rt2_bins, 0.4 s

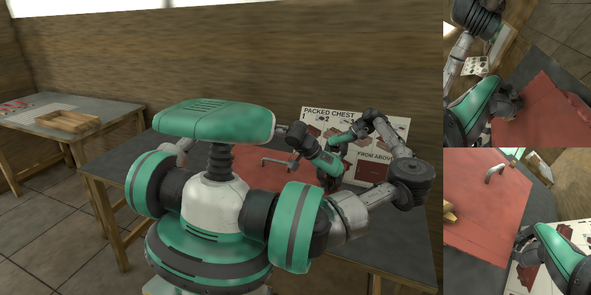R 610 -219 930, -1 -1 -100, 9 100 -1, 4, tips 15 38 124, 24 57 126, 6 56 125, -10 40 66, -22 39 60. L 395 -228 958, 30 -1 -95, 1 100 0, 0, tips 18 -41 125, 17 -59 126, 6 -44 68, -10 -41 60, -21 -40 54. Base. Camera -386 -288 1499, 77 44 -47, 47 -88 -6

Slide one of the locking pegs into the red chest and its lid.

0 128 128 128 128 128 128 240 128 128 128 128 128 128 128 128 128 128 128 128 128 128 128 145 128 128 128 128 128 255 128 128 128 128 128 128 128 128 125 128 127 127 128 127 125 128 128 128
